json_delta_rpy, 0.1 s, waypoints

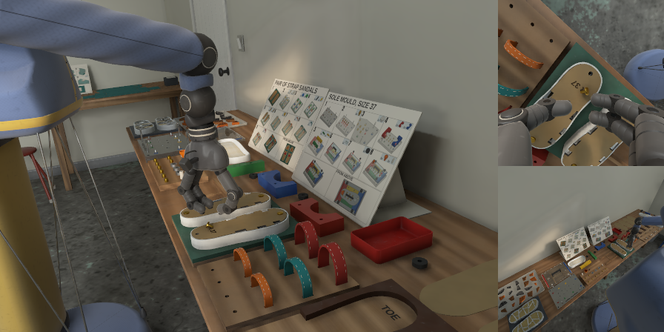R 613 -479 64, 1 0 -100, -80 60 -1, 27, tips 0 -26 159, 15 24 160, -15 24 160. Base. Camera 672 -1405 474, 3 95 -32, 99 -7 -9

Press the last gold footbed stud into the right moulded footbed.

{"arm": {"position": {"x": -4.1, "y": -1.7, "z": 0.0}, "rotation": {"roll": -0.4, "pitch": 0.2, "yaw": 19.0}, "thumb": {"thumb_x": 0.0, "thumb_y": -0.3, "thumb_z": 0.2}, "index": {"index_x": 0.0, "index_y": 0.1, "index_z": -0.1}, "middle": {"middle_x": 0.0, "middle_y": -0.1, "middle_z": 0.7}}}
